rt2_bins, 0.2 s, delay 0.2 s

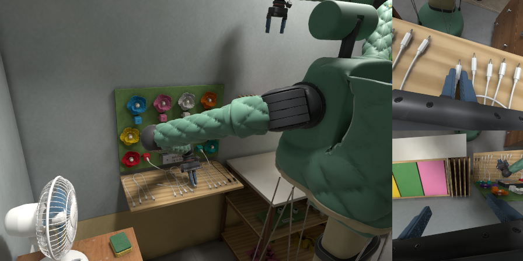R 660 -338 883, 0 0 -100, 0 100 0, 110. L 667 153 26, -57 6 -82, 11 99 0, 10. Base. Camera -402 910 906, 76 -53 -38, -56 -83 5

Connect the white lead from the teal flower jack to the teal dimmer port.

0 128 128 128 128 128 128 0 133 129 150 120 104 77 254 128 128 128
